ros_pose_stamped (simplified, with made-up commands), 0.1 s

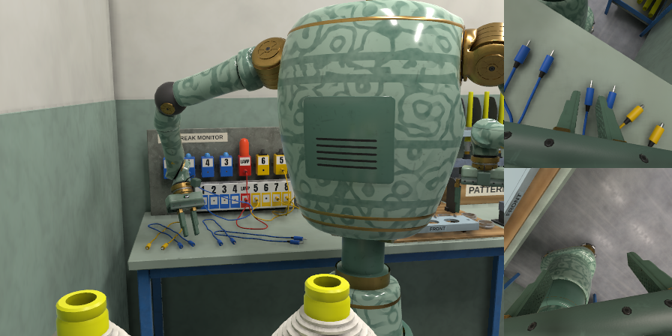R 362 -241 133, 0 0 -100, 0 -100 0, 110. L 104 555 40, -29 -40 -87, -82 58 0, 24. Base. Camera -1039 -239 470, 88 45 -17, 45 -89 -1
right_pose: {position: {x: 0.3623, y: -0.2414, z: 0.1331}, orientation: {x: 1.000, y: 0.000, z: 0.000, w: 0.000}}
right_gripper: {position: 0.1100}
left_pose: {position: {x: 0.1041, y: 0.5553, z: 0.0401}, orientation: {x: 0.444, y: -0.859, z: 0.116, w: 0.227}}
left_gripper: {position: 0.0241}
base: {forward: 0.0000, left: 0.0000, turn_left: 0.000}

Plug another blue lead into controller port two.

right_pose: {position: {x: 0.3625, y: -0.2416, z: 0.1329}, orientation: {x: 1.000, y: 0.000, z: 0.000, w: 0.000}}
left_pose: {position: {x: 0.1033, y: 0.5555, z: 0.0387}, orientation: {x: 0.447, y: -0.857, z: 0.118, w: 0.228}}
base: {forward: 0.0000, left: 0.0000, turn_left: 0.001}
